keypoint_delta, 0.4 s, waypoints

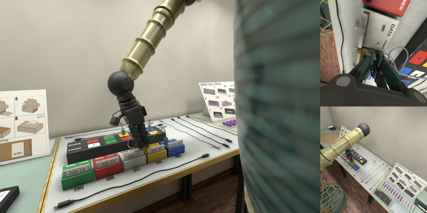R -74 244 546, 25 96 14, -48 0 88, 8. Base. Camera 1096, 0 20 98, 100 2 0

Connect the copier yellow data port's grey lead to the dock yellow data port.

R500506500496499506503499493 B500500500
